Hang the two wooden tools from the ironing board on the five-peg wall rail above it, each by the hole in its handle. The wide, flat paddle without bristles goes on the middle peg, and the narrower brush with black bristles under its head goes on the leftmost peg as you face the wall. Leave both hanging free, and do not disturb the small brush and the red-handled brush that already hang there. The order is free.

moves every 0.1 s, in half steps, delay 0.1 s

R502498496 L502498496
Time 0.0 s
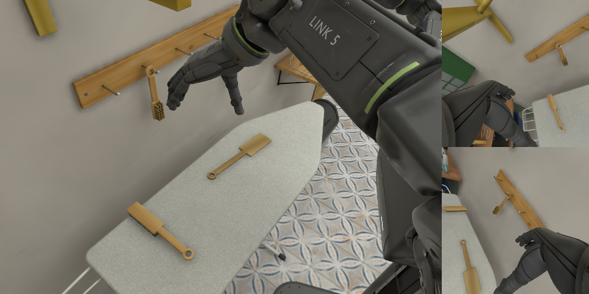C546 R546610456500600500404500527081t513490603i518589604m503590605r489590602l476588586e642580455 L499580350500600500596500473081t513510603i518411604m503410605r489410602l476412586e547542271

R502502496 L502502496
R502512496e498514501 L502512496e498514501
R502528496e498530501 L502528496e498530501
R501544497e498546501 L501546497e498546501
R501558497e500556500 L501560497e497554499
R502562499e500558500 L501564497e497558499
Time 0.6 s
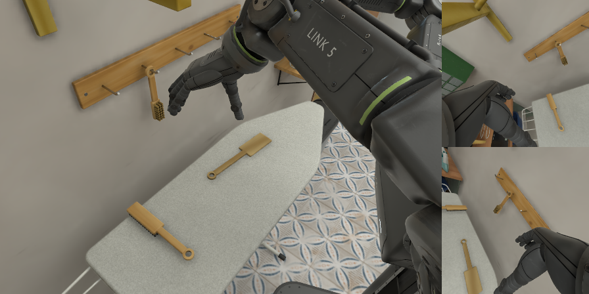C546 R546615456500600500404500527081t513490603i518589604m503590605r489590602l476588586e642586455 L499584350500600500596500473081t513510603i518411604m503410605r489410602l476412586e547548271

R503562498e500560500 L502564496e497558499
R503558498e500558500 L502558496e499558498
R502556496e498558501 L504556495e500556500
R502554496e498556501 L502554496e500556500
R502554496e498556501 L502554496e500556500
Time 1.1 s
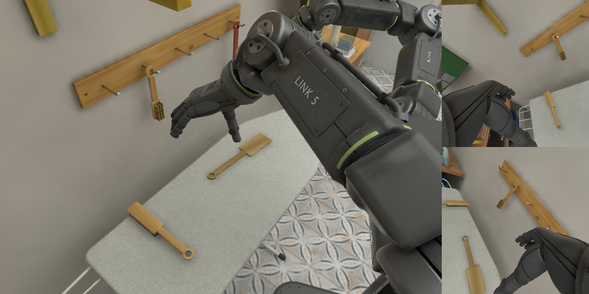C546 R546627456500600500404500527081t513490603i518589604m503590605r489590602l476588586e642598455 L499597350500600500596500473081t513510603i518411604m503410605r489410602l476412586e547560271

R502554496e500556500 L501556497e498556501
R502552496e498556501 L502554496e498556501
R502552496e498556501 L502554496e498556501
R502552496e498556501 L502552496e500556500
R502548496e498554501 L502548496e501556502
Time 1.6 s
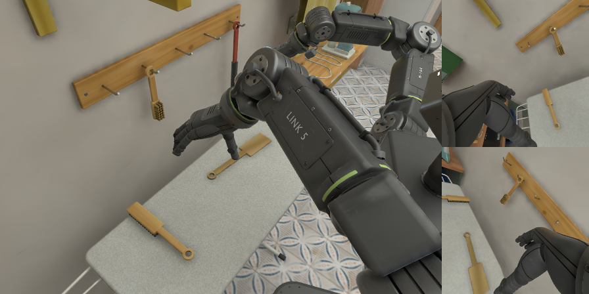C546 R546637456500600500404500527081t513490603i518589604m503590605r489590602l476588586e642607455 L499607350500600500596500473081t513510603i518411604m503411605r489410602l476412586e546568271

R501540497e497552499 L502540496e502552503
R502524499e497536499 L502526496e502536503
hold
L501502497
R502500496
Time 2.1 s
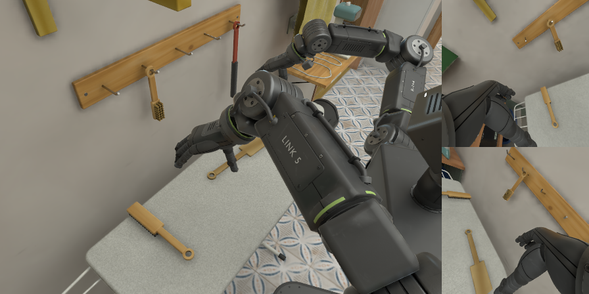C546 R546644456500600500404500527081t513490603i518589604m503590605r489590602l476588586e642615455 L499615350500600500596500473081t513510603i518411604m503410605r489410602l476412586e547577271

hold
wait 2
E500491
E500474
E500460
E500462
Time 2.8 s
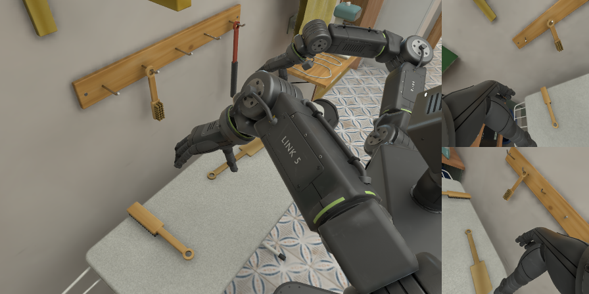C546 R546645456500600500404500527081t513490603i518589604m503590605r489590602l476588586e642615455 L499615350500600500596500473081t513510603i518411604m503410605r489410602l476412586e547577271

hold
hold
hold
hold
hold
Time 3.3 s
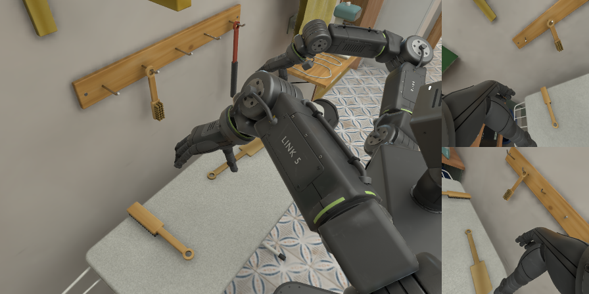C546 R546645456500600500404500527081t513490603i518589604m503590605r489590602l476588586e642615455 L499615350500600500596500473081t513510603i518411604m503410605r489410602l476412586e547577271

hold
L502502496m500501500r500501500
L498510497504500502500t500494501i500506501m500506500r500506500l500504502
L492524498506500506500t500489501i500511501m500512500r500512500l500509504
L478548499512498511500t500492501i500509501m500511500r500511500
L466572502517496515500t500495500m500505500r500505500l500505503e464530480
L452594507522490519500t500496500i500501500r500503500e442546480
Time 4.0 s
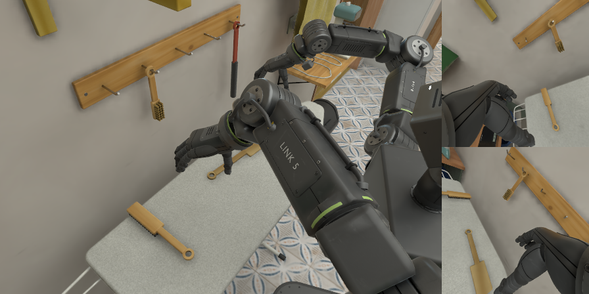C546 R546645456500600500404500527081t513490603i518589604m503590605r489590602l476588586e642615455 L498618350498600502596503474068t513501605i518421606m503421605r490421602l476420589e546578270

L442610509526484522500t500481500i500509500m500504500e436550493
L434616516524476520500t500498500i500502500m500502500
L431618522525470517500t501485499i500507500m500506500
L429618530523462514500t500507500i500497500m500499500
L427616534522454512500
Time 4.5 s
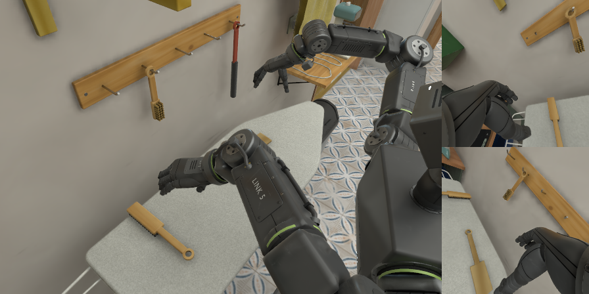C546 R546645456500600500404500527081t513490603i518589604m503590605r489590602l476588586e642615455 L484641353482597517597520490048t513488605i518428606m503426605r490423602l476422590e533588273

L425616538520448509500e442548607
L424614541519444504500m500499500
L426614544519440500500e438586615
L428614548517436497500e441604616
L434616549516434492500e450614619
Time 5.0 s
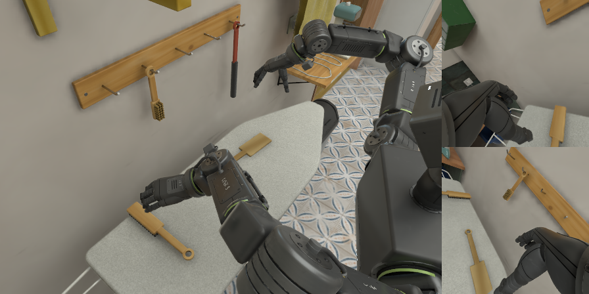C546 R546645456500600500404500527081t513490603i518589604m503590605r489590602l476588586e642616455 L469664362472594522594521528060t513497605i518424606m503424605r490424602l476422591e521601294

L437618549517434489500e465620621
L446620549516438485500
L452622547515442483500e487648607
L462620541513450483500e497660592
L473614532512460485500e505656575
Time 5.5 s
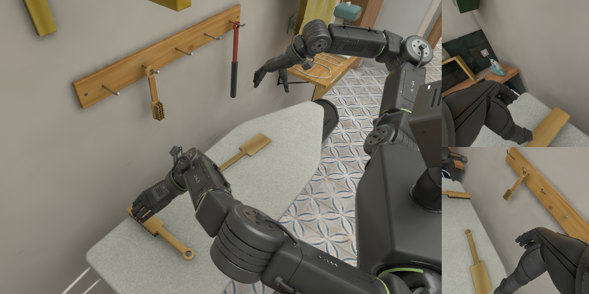C546 R546645456500600500404500527081t513490603i518589604m503590605r489590602l476588586e642615455 L457685371472594519577510563061t513497605i518424606m503424605r490424602l476422591e516621312

Re498500501 L483600518509472487500e515632557
L491584508506482491500e518600540
L497560502e516570525
L501538497e509546514
hold
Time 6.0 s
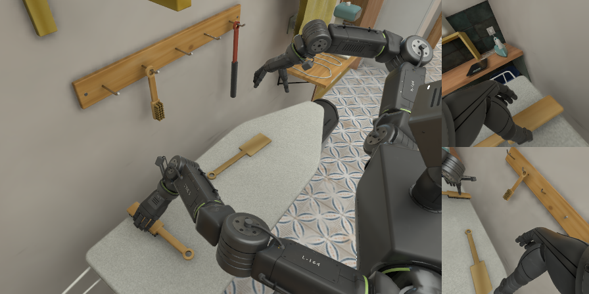C546 R546645456500600500404500527081t513490603i518589604m503590605r489590602l476588586e642615455 L453705376476595520564500577061t513497605i518424606m503424605r490424602l476422591e518645323

L502508496
hold
hold
hold
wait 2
L504496495
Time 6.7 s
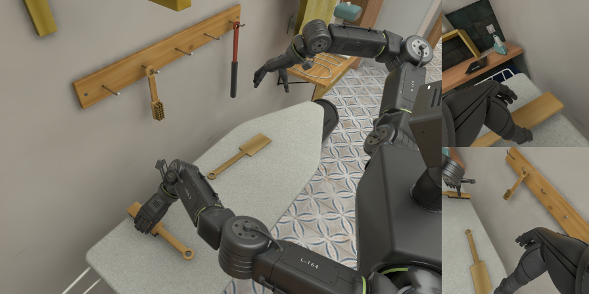C546 R546645456500600500404500527081t513490603i518589604m503590605r489590602l476588586e642615455 L453708376476595520563500577061t513497605i518424606m503424605r490424602l476422591e518648323

hold
hold
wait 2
L502510496t500498500i500503500m500505500r500505500l501508501
L502524496e505528508
L501532497m500505500r500505500l500507501e509536511
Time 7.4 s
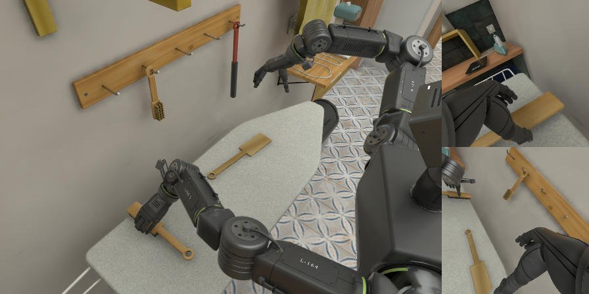C546 R546645456500600500404500527081t513490603i518589604m503590605r489590602l476588586e642615455 L453708376476595520563500577060t513497605i518424606m503425605r490425602l477424591e518648323

L501532497500498500500t500498500i500503500m500505500r500505500l500505500e513538513
L501522497m500505500r500505500l500505500e513528509
L502514496t500498500i500503500m500505500r500505500l500504500e509520506
Lt500497500i500503500m500505500r500505500l500505500
L502502496i500503500m500505500r500505500l500505500
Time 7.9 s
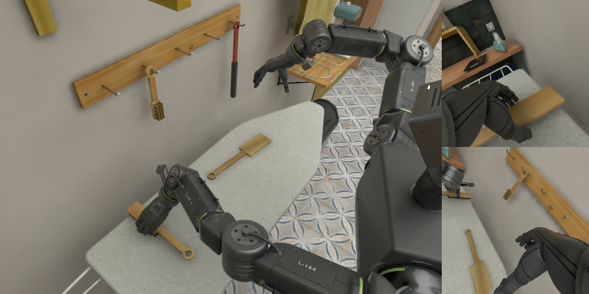C546 R546645456500600500404500527081t513490603i518589604m503590605r489590602l476588586e642615455 L453713376476595519563500578050t513494605i518429606m503434605r490434602l477435592e519654324

Lt500497500i500504500m500505500r500505500l500505500
Lt500497500i500504500m500505500r500505500l500505500
Lt500502500i500505500m500501500r500505500l500505500
Li500506500m500499500r500500499l500499500
Li500506500r500499500l500498500
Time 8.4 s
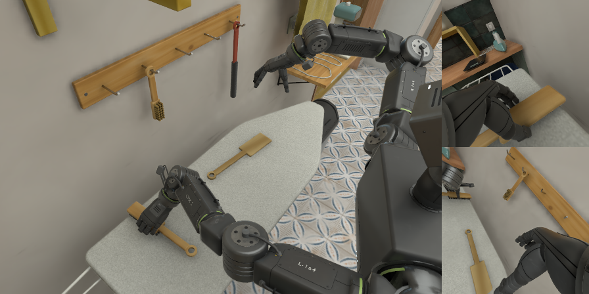C546 R546645456500600500404500527081t513490603i518589604m503590605r489590602l476588586e642615455 L453714376476595519563500578044t513493605i518435606m503439606r490440602l477441592e519654324

Lt499501500i500507500
Lt499500499i500502499m500501499
Lt500489499i500506498m500504499r500501500l500501500
Lt501477497i500510497m500507498r500503499
Lt502471495i500514496m500507498r500504499
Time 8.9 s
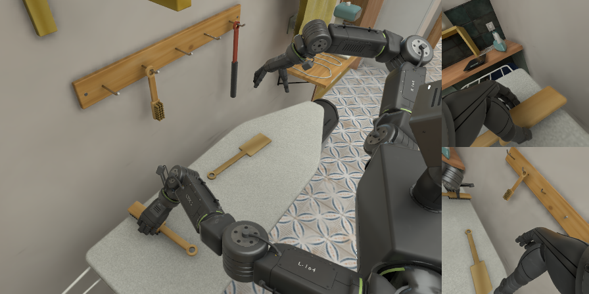C546 R546645456500600500404500527081t513490603i518589604m503590605r489590602l476588586e642615455 L453714376476595519563500578041t512493604i518440605m503439605r490439602l477440592e519654324

Lt502474496l500501500
Lt502472494i499518495m500510498
Ll500502500
hold
Lt502471494
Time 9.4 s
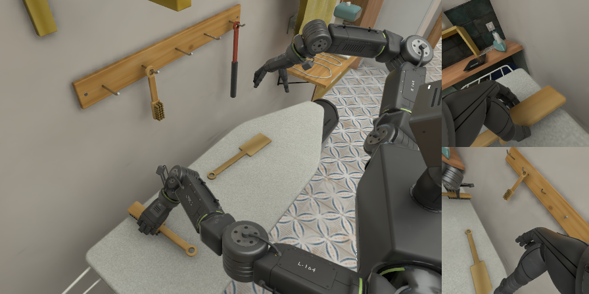C546 R546645456500600500404500527081t513490603i518589604m503590605r489590602l476588586e642615455 L453714376476595519563500578039t513492604i518441605m503441605r489441602l477441592e519654324

hold
hold
L502488496
L502478496
L502460499498504501500e494470494
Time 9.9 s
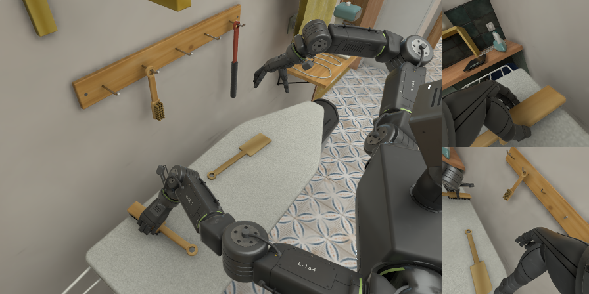C546 R546645456500600500404500527081t513490603i518589604m503590605r489590602l476588586e642615455 L453713376476595519563500578039t513492604i517441605m503441605r489441602l477442592e519654324

L503446501497508502500e491454496
L503436505492516503500e492444495
L504432510487526506500e492448491
L505438516481538507500e492466491
L506446520475550509500e491480486
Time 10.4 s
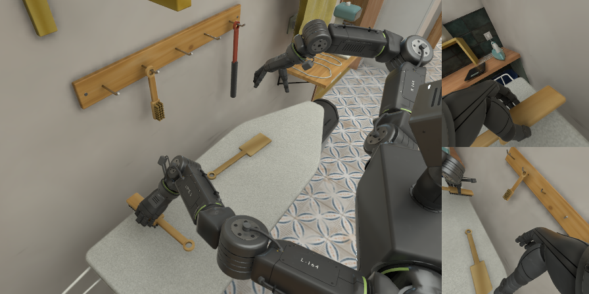C546 R546645456500600500404500527081t513490603i518589604m503590605r489590602l476588586e642615455 L453702377476595517570505571039t513492604i517441605m503441605r489441602l477442592e517646322

L506452525471556511500e491494482
L507456526470560512500e492502479
L509458525469562515500e488506474
L509458525470562516500e488498474
L510458524470562519500
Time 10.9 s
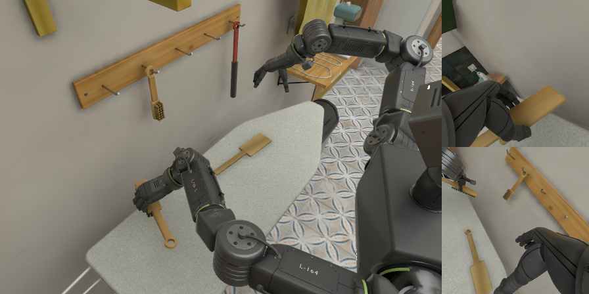C546 R546645456500600500404500527081t513490603i518589604m503590605r489590602l476588586e642615455 L454693383473596506592524532039t513492604i517441605m503441605r489441602l477442592e515644316

L512458523470562519500
L514458522470562519500
L516458521470562519500
L515458519470560519500
L516458518471560521500e495460473
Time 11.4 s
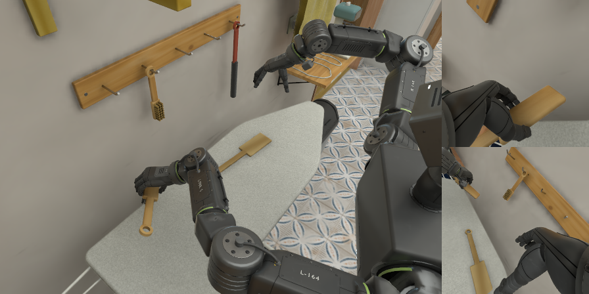C546 R546645456500600500404500527081t513490603i518589604m503590605r489590602l476588586e642615455 L456684388461592500591539485039t513492604i517441605m503441605r489441602l477442592e513638311

L515460516469560522500
L517460515470560524500
L516460514470560524500
L517460513470560524500
L517462513468558525500e501460476
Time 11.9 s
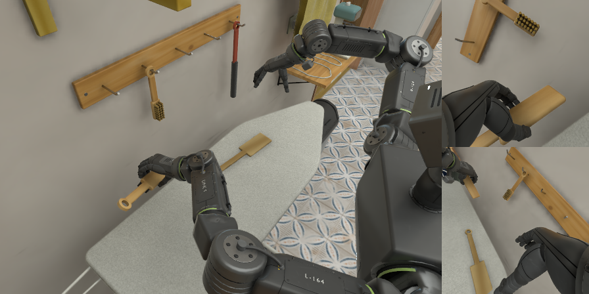C546 R546645456500600500404500527081t513490603i518589604m503590605r489590602l476588586e642616455 L458677391448585500572544446038t513492604i517441605m503441605r489441602l477442592e512632306

L517462513469558526500e503458479
L516464511469558526500e504458481
L514466510469558526500e506460480
L513466509470558528500e508458483
L511466507469558529500t501471494m501509496l500502500e510458489
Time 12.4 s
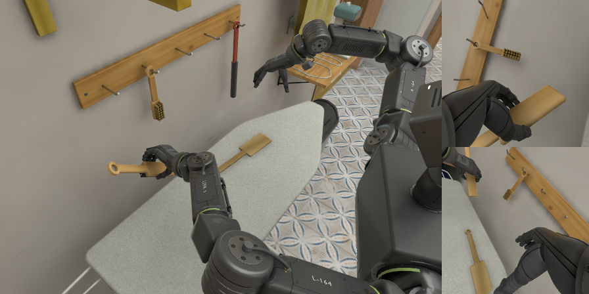C546 R546645456500600500404500527081t513490603i518589604m503590605r489590602l476588586e642616455 L461669395433574507531537412038t513492604i517441605m503441605r489441602l477442592e513622300

L511468507469556529500e514452496
L510470508469556529500e519448504
L508470509469556529500e523446514
L507472507469556529500e525448517
L504472507469554529500e527452523
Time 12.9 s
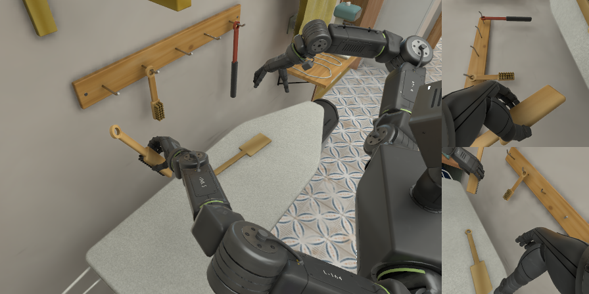C546 R546645456500600500404500527081t513490603i518589604m503590605r489590602l476588586e642616455 L462664397425563519492520402038t514492605i517441605m504441605r489441602l477443592e515614300

L500474507472552530500
L496478509476544525500
L493482511481536522500
L490486511487524513500
L491492508492514510500
